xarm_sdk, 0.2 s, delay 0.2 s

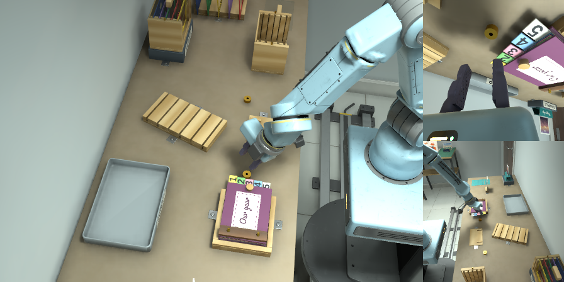R 447 149 878, 34 0 -94, -65 73 -23, 33. Camera 474 866 1859, 7 -62 -78, -99 -14 3
arm.set_servo_cartesian([446.7, 148.7, 877.8, -166.5, 14.3, -134.9])
arm.set_gripper_position(388)

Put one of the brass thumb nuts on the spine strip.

arm.set_servo_cartesian([442.8, 141.7, 860.0, -172.7, 3.2, -109.1])
